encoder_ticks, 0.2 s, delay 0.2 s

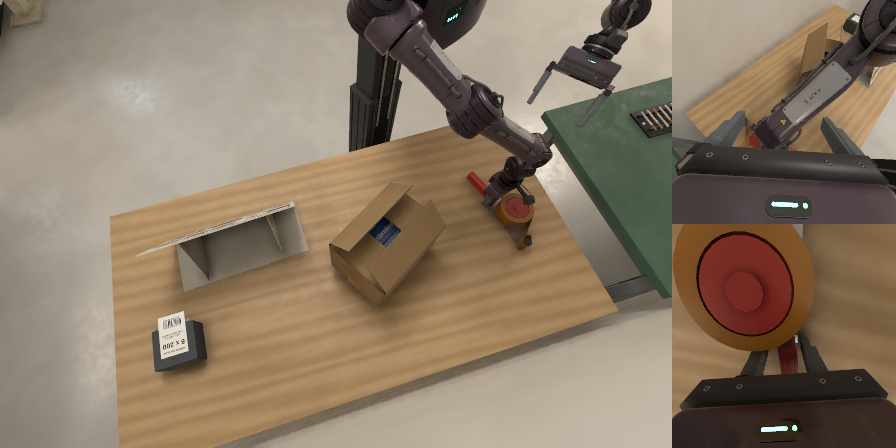R joints 64 -10 -124 42 -51 1 -22, 463 31 16, 1 0 -100, -12 -99 0, 46. L joints 94 60 -90 127 -46 8 87, 437 35 434, 19 -68 -70, -96 -27 0, 109. Torso joints 917. Base. Camera 543 -695 1069, -31 22 -92, 63 77 -3
2772,1930,633,2531,1465,2063,1801,46,3115,2734,1022,3489,1523,2136,3033,109,917,0,0,2048

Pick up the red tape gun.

2772,1931,635,2533,1462,2061,1807,0,3115,2734,1022,3490,1523,2136,3034,109,916,0,0,2048
